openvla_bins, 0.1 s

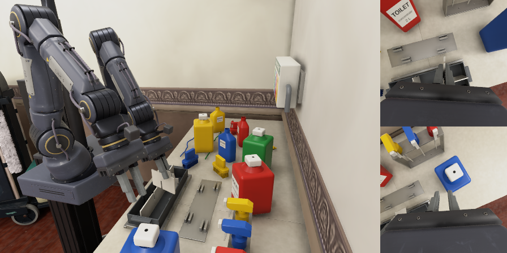R -128 161 557, 34 93 11, -60 31 -74, 20. L -80 164 792, 37 92 8, -60 30 -74, 4. Base. Camera 593, -4 -93 -35

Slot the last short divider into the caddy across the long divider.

128 128 128 128 128 128 47 122 127 133 128 113 122 0 128 128 128
